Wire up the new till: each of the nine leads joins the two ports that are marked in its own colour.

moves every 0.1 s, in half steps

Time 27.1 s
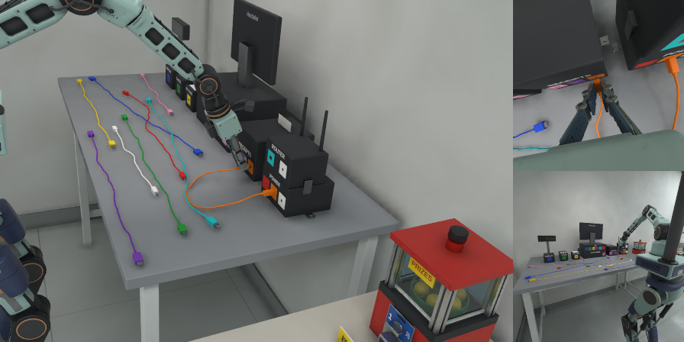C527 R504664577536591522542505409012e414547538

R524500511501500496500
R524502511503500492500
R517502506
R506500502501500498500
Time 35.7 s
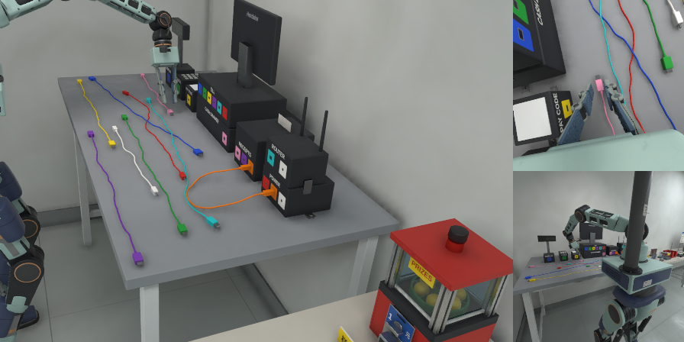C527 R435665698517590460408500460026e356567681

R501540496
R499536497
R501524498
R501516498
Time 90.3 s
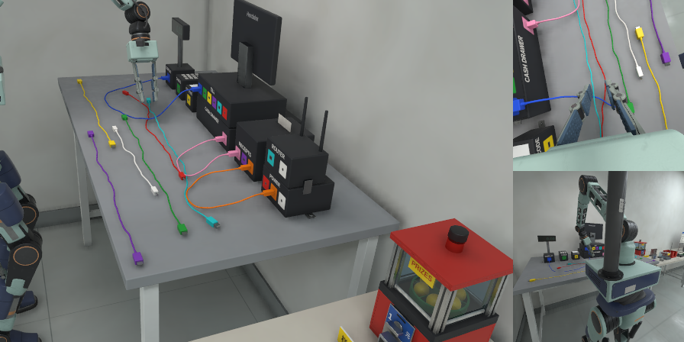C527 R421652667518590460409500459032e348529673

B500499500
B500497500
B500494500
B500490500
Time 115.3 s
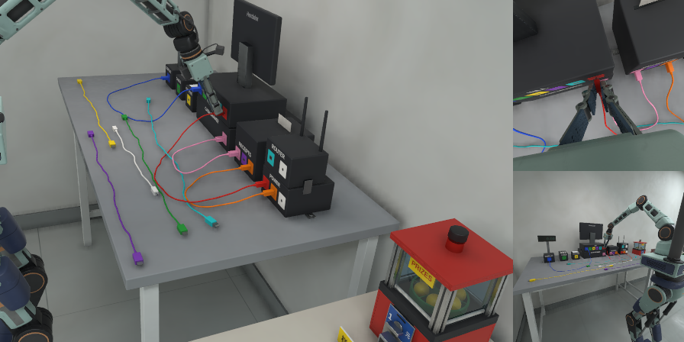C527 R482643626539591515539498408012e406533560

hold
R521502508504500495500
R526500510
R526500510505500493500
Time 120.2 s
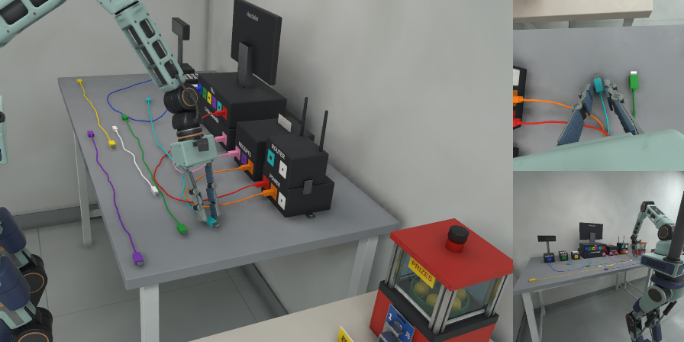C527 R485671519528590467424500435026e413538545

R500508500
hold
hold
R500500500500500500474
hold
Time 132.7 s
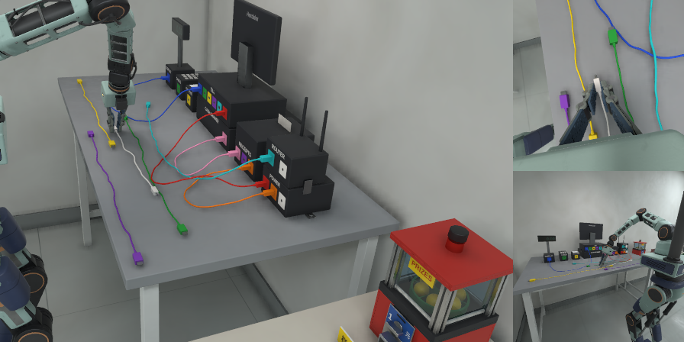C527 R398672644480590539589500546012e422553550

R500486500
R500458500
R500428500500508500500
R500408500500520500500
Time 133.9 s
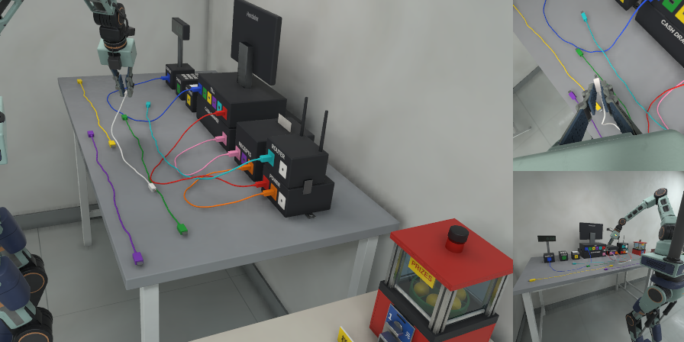C527 R413636628502590544600500495012e397522527

R576506419500524500500
R576506419499524497500e487500448
R576506419498524499500e488504451
R578506416498526499500e486504457
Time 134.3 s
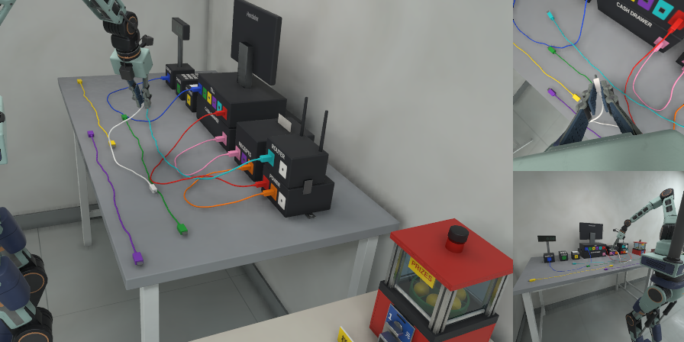C527 R430637610510590543597500476012e395523515

R577506417498526499500e487504459
R574506419498524499500e490504464
R577506417500524500500
R574506419500526500500
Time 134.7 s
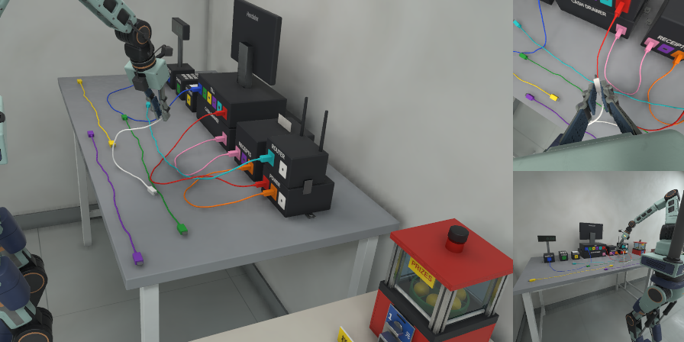C527 R447638592518590540591501459012e393525505

R578506416498526499500
R577504417498526499500
R577504417500526500500
R574506419499526497500
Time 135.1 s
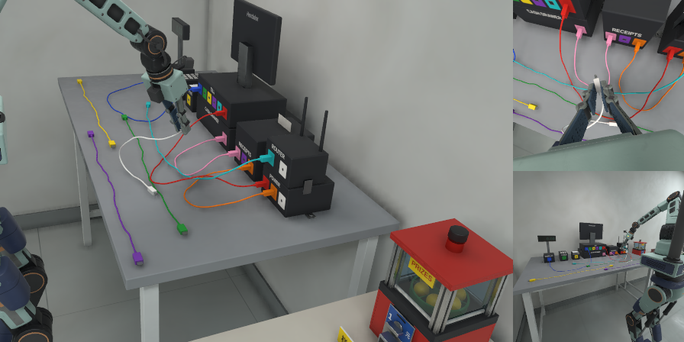C527 R464639574525590536581501442012e392528499

R577506417499526497500e506518479
R574504419500524500500
R576506415500524500500
R577506417498526499500
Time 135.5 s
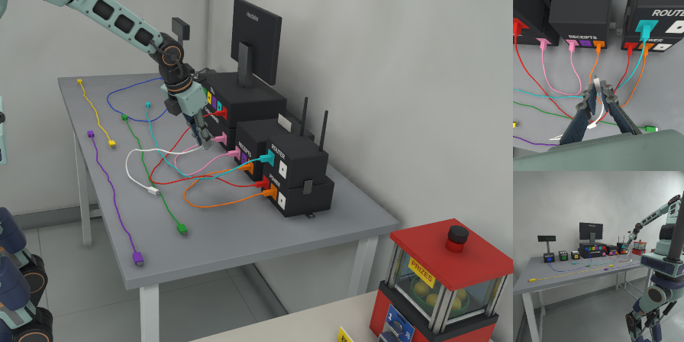C527 R481641555531590531569501427012e395533494

R576504419498526499500
R574504420499526497500
R574500419499526497500
R573490422499524497500e519528490
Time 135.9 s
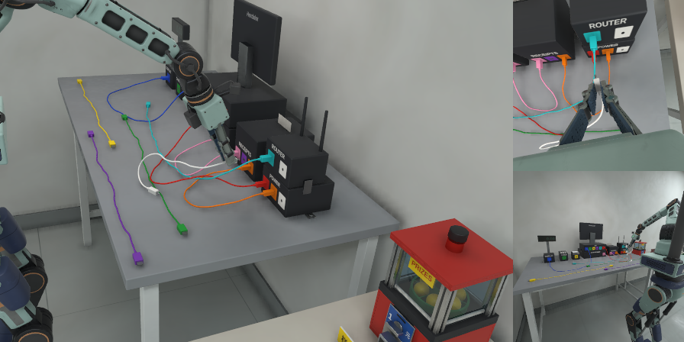C527 R497641537536590523553500415012e399538493

R563512433500520500500e525536490
R543560452500514500500e533542497
R533590474499510497500e537550503
R530596488499508497500
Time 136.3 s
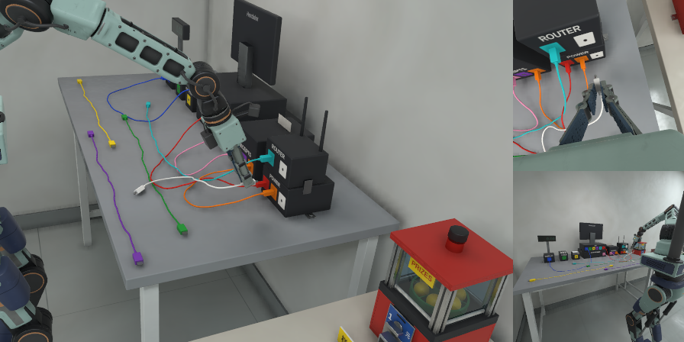C527 R508652526539590519543501410012e406548491

R530580498
R533556510
R529532515
R522514510
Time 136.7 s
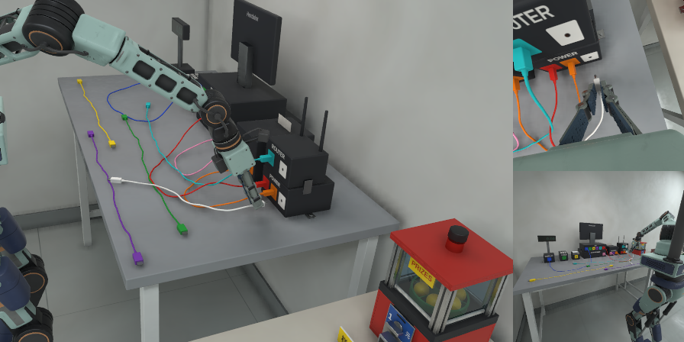C527 R515665527539590518541501409012e414559494

R512502507
R505498504
R501498503
R502500501
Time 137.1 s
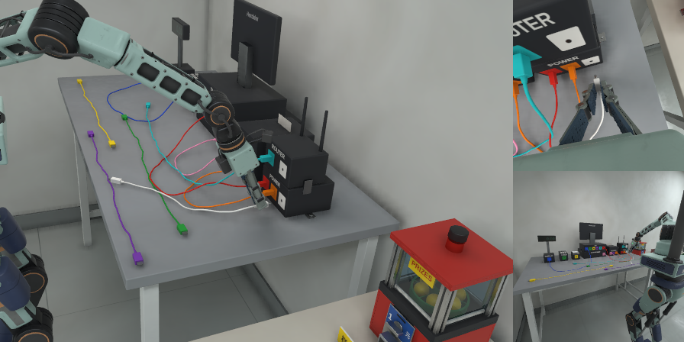C527 R517665528540590518541500409012e415560495

hold
hold
hold
hold
R514498509
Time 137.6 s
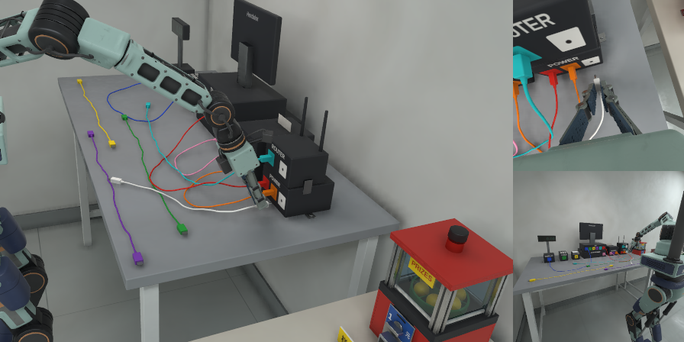C527 R517665528540590518541500409012e415560495

R526498516499502502500
R528500517
R523500513
R519498507
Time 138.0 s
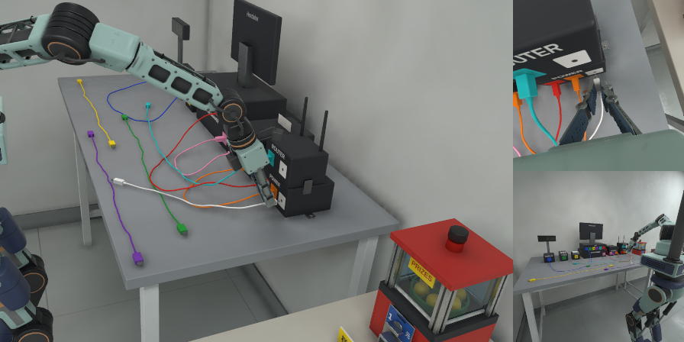C527 R523665531539590518541500409012e418564499

R516500508501500498500
R514500507
R514498507501500498500
R514498507501500496500
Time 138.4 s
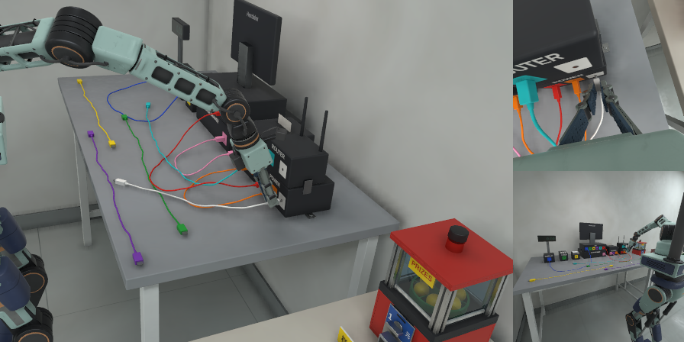C527 R525665532538591518541501409012e420566501

hold
R511500504
hold
R512500507
R520500509
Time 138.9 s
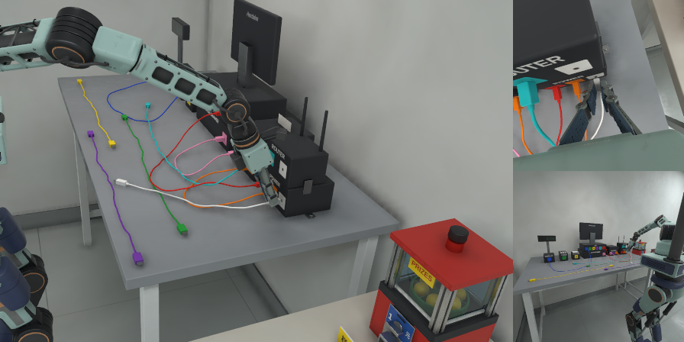C527 R525665532539591518541500409012e420566501

R526500511502500494500
R526500511503500492500
R520500509503500491500
R508500503501500496500
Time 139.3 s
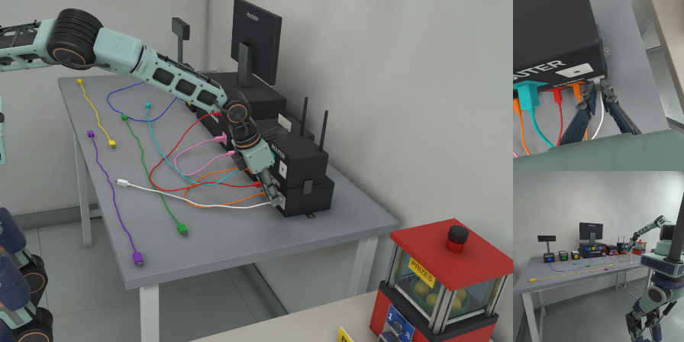C527 R526665533540590518541501409012e420567501

R500500500499500502500
R498500499
hold
R498500499
hold
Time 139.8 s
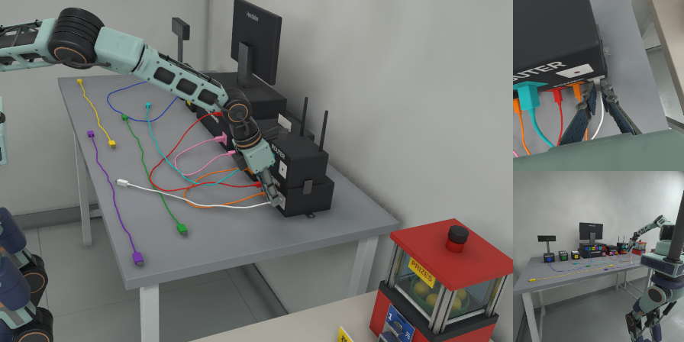C527 R526665533539590518541501409012e420566502

R498500499500500500517
hold
hold
hold
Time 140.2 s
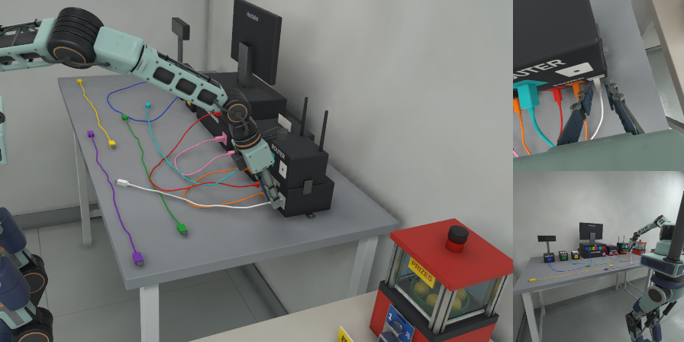C527 R526665532539590518541500409029e420566501

hold
hold
R498496499
R491480497
R484464492
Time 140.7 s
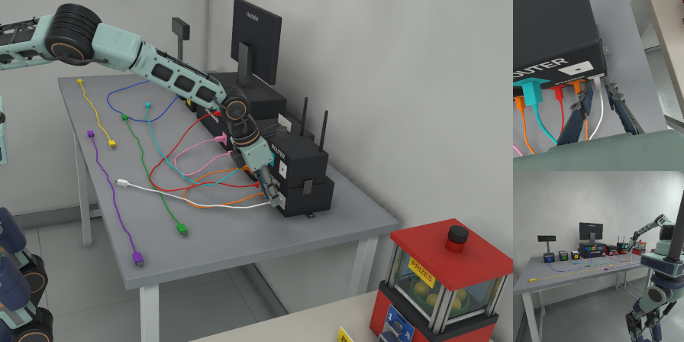C527 R524662532539590518541500409029e419564501

R481460489e479468482
R481470489e482476480
R486484491500498500500
R493490495
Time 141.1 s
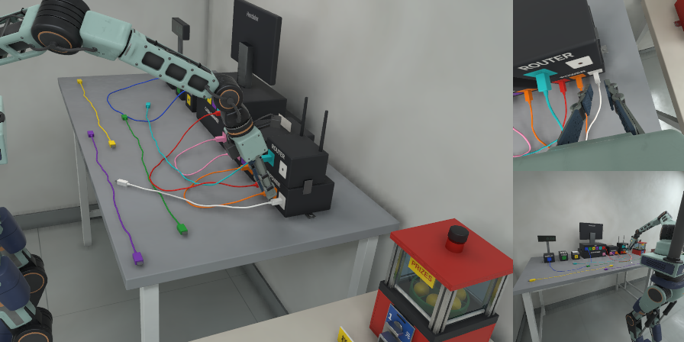C527 R521656530540590518541500409029e415558497

R496496499
R498498499500500500500
hold
hold
hold
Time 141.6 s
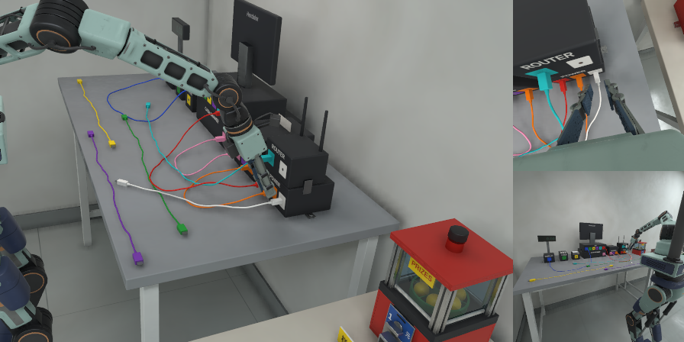C527 R521656530540590518541500409029e415558497

R486476503500490500494
R471450509500480500500
R460428511500472500500
R452424514500466500500
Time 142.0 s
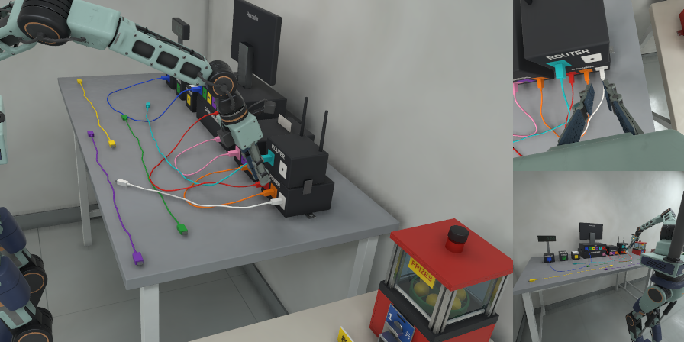C527 R515646531537590523553500415023e410552493

R450436516500464500500
R450454516499462502500
R450480516501462503500
R451500516501462503500e483520464
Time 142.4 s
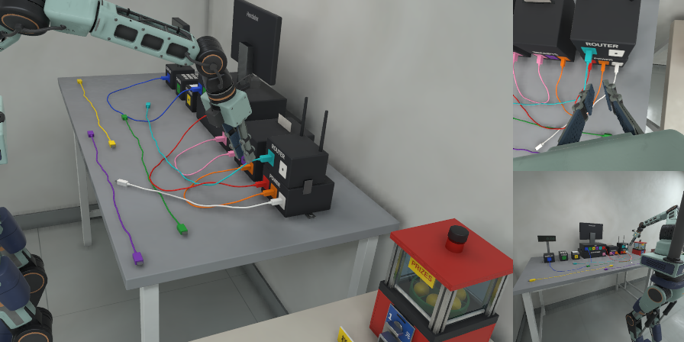C527 R504636535529590532574499433023e403548487

R450510514502464501500
R450514514500464500500
R448514515499462502500
R451514516499462502500
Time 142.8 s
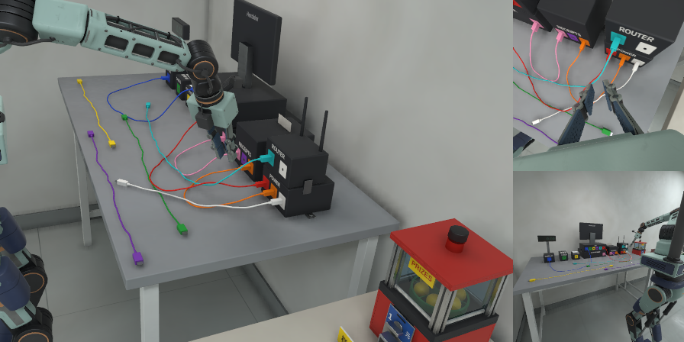C527 R493638538519590539590499457023e400552480

R450516516502464501500
R450516516502464501500
R450514514499464502500
R450514516499462502500
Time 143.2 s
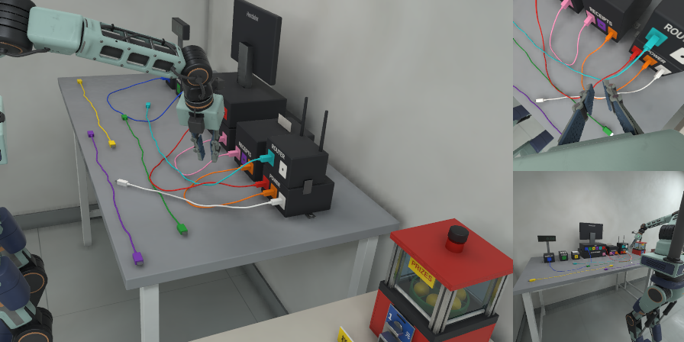C527 R481641541507590543599500484023e398556477

R450514516500462500500
R448514515500462500500
R448516515499464502500e502520490
R450514514499464502500
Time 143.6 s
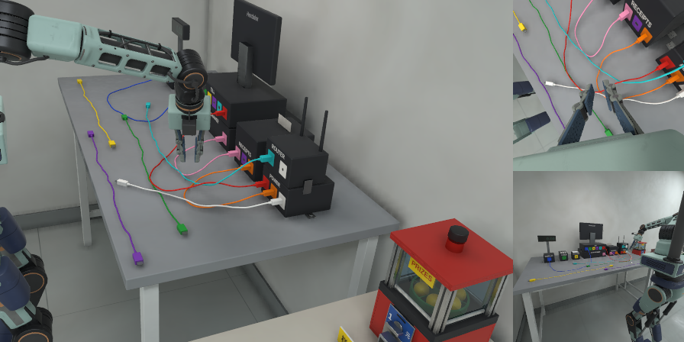C527 R470644545495590543599500512023e398559475

R450514514499464502500
R450514514499464502500
R450514516500462500500
R450514514500462500500
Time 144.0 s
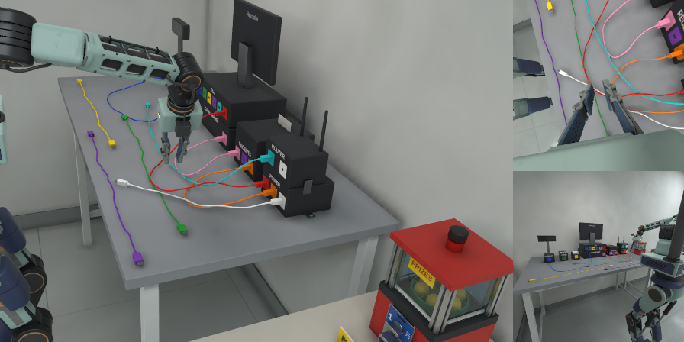C527 R459647548483590540592500540023e399562474

R448514513499464502500
R450514514499464502500
R450514516500464500500e508516501
R450514516502464501500
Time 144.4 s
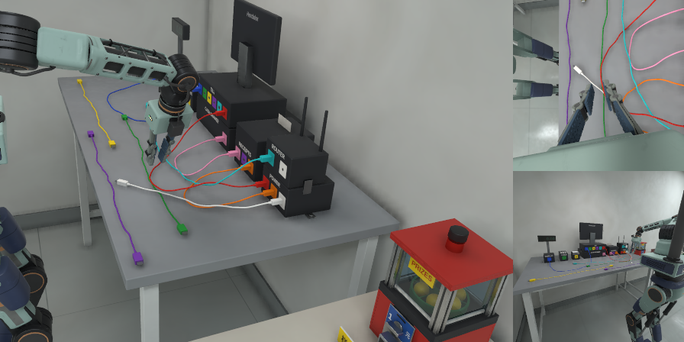C527 R448650551473590533577500563023e400564474

R448514513500462500500
R450514514499462502500
R450514514499464502500
R450514514500464500500
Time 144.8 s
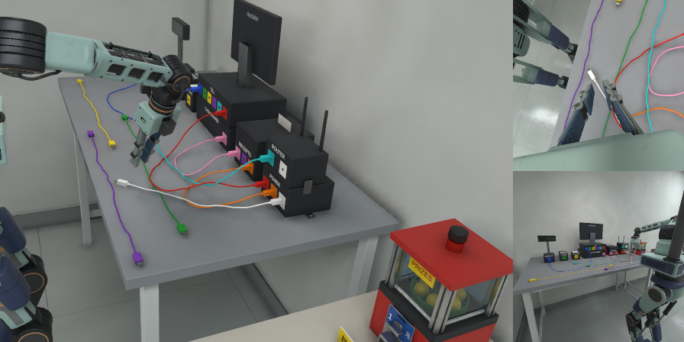C527 R437654554464590524556500583023e403565476

R450516514500464500500
R455520513500468500500
R469530510499478502500
R483536505500488500500e513524505
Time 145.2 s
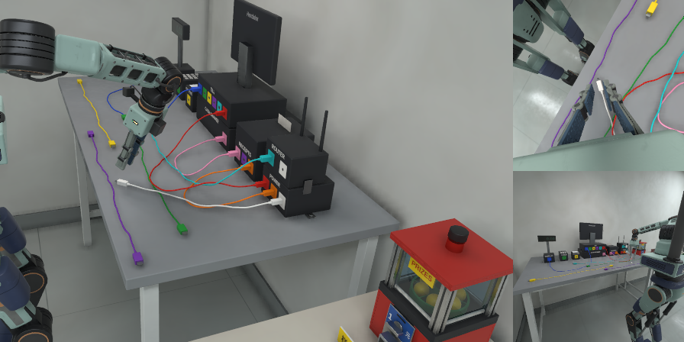C527 R427658556459590515536500593023e406567479

R496528501
R498514499
R500506500500500500500
hold
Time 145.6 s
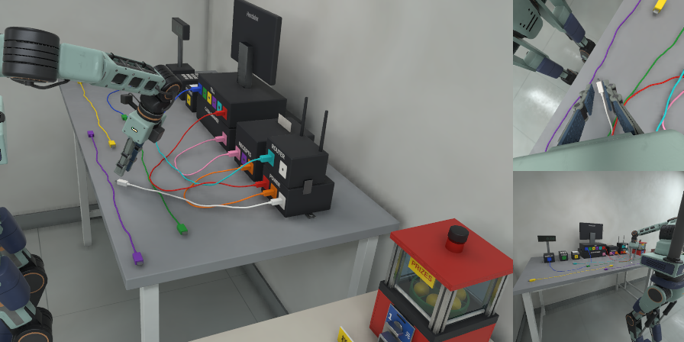C527 R426663557459590515534500594023e407570479

hold
hold
R500516500
R502532501
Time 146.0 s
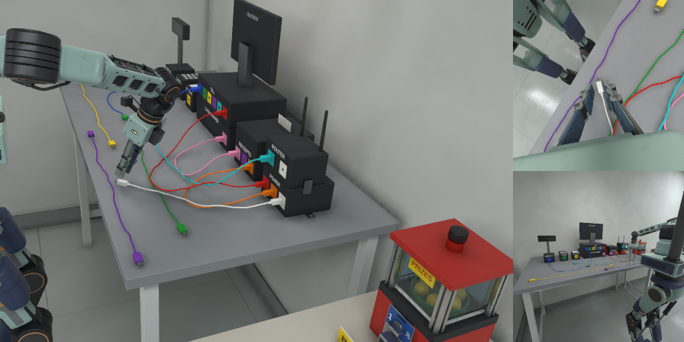C527 R426665556459590515534500594023e407570479

R502536501500498500500
R502532501
R500524500
R500514500
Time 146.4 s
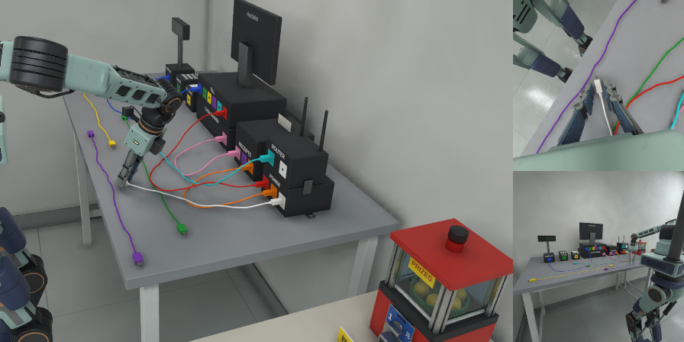C527 R426671557459590514533500594023e409574480

R500506500
hold
hold
R500500500500500500477
hold
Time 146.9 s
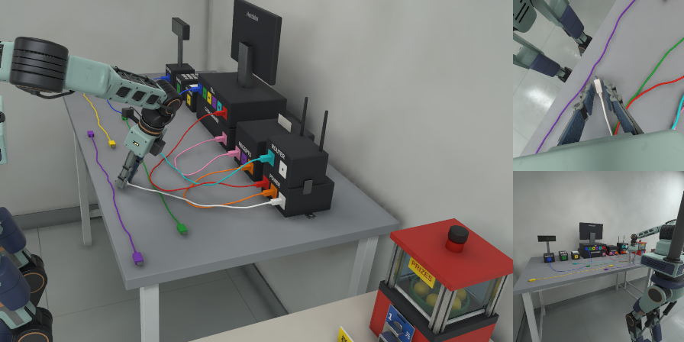C527 R427672557459590514533500594022e409574480

hold
hold
hold
hold
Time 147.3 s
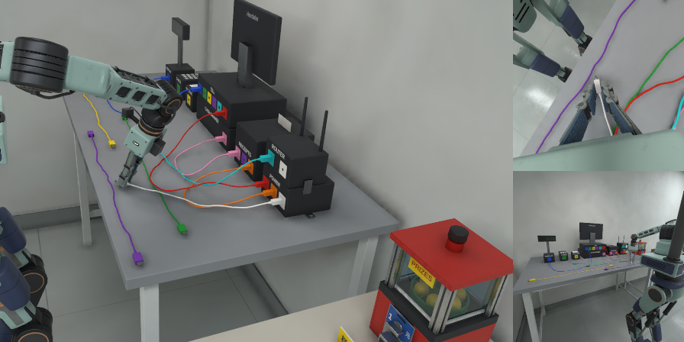C527 R427672557459590514533500594012e409574480

R500496500
R501474498500502500500e493490495
R506450489500506500500e484478490
R519450464500516500500e469476474
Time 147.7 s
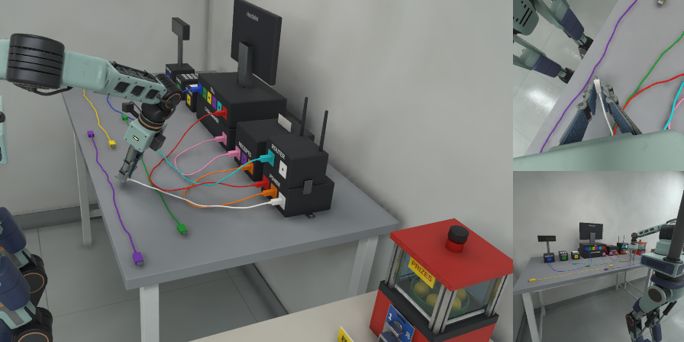C527 R427666556460590515535500594012e407572479

R534462442499526502500
R543478428501534503500
R544490427500536500500
R545496425500536500500e460504464
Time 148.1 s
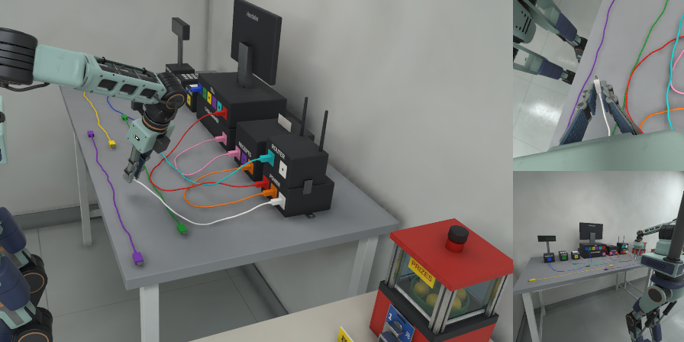C527 R436661542464590525556500583012e398568470

R546496425498536499500
R546496432500536500500
R545492442498536499500
R543486463498536499500
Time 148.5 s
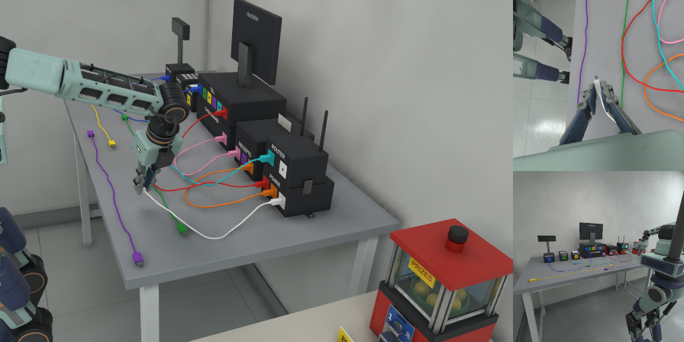C527 R446659527472590534577500564012e391569465

R544482484498538499500
R544480497500538500500e494494498
R544476503501536498500e494494498
R544476503501536498500
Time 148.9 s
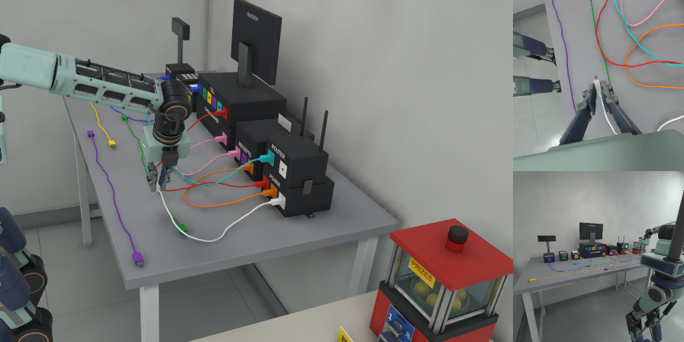C527 R456655525482590540592500540012e390567465

R544476503500538500500
R544476503500538500500
R544476503501536498500
R544476503501536498500
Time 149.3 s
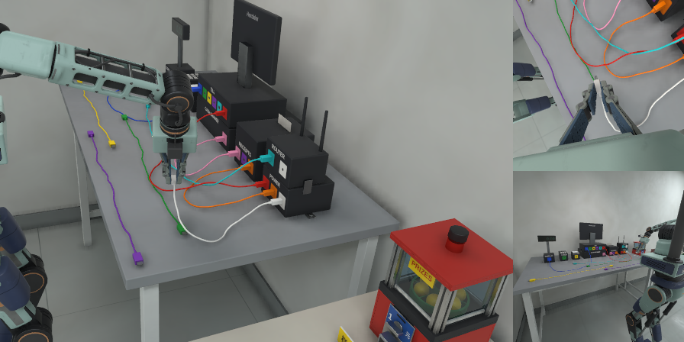C527 R465649525494590543599500513012e390563466

R544478503500536500500
R545478504500538500500
R544476503500538500500
R544474501501536498500
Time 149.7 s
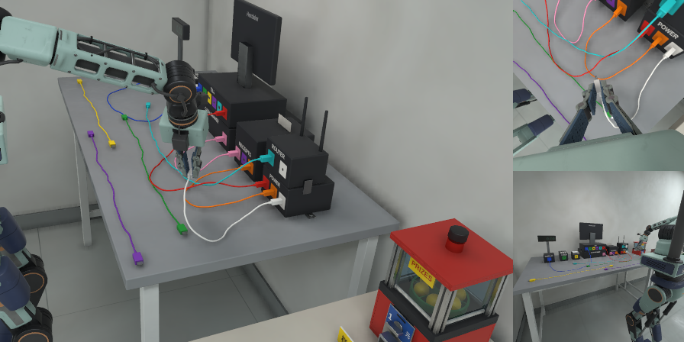C527 R475644526506590543599501484012e390557469

R544476501501536498500e502478513
R544478503498536499500e505478517
R544476503498538499500e505472521
R542476502501536498500e506468525
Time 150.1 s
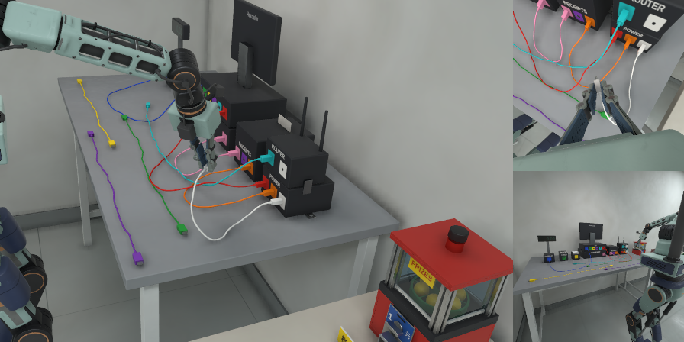C527 R485639527518590539590500457012e392552473

R544476503501536498500e507470528
R544478501500538500500
R544480501500538500500
R544488501500536500500
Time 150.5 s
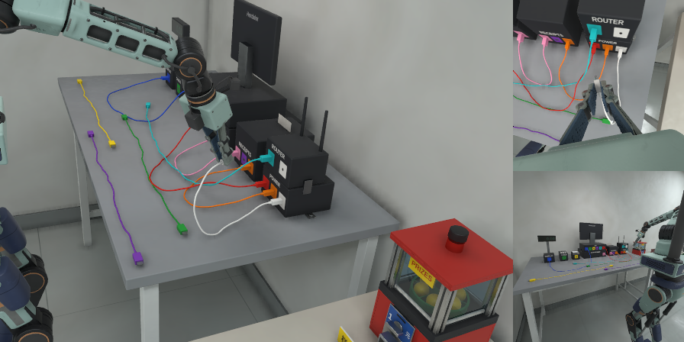C527 R494635527528590533575500433012e394546480

R544498503500536500500
R544506503499538497500
R544514503499536497500
R547524506500534500500
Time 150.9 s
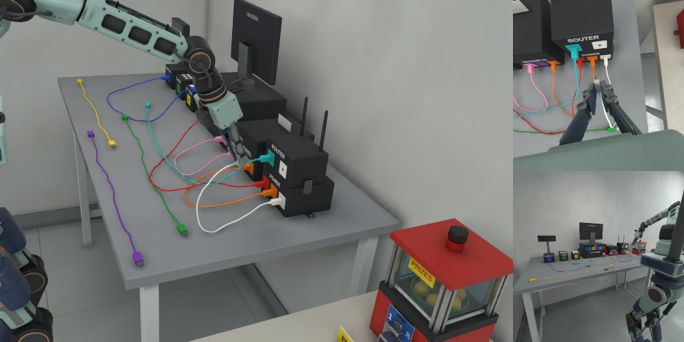C527 R504636528537590523553500415012e399542489

R550532508500530500500
R546534513
R535526515499504497500
R524514511
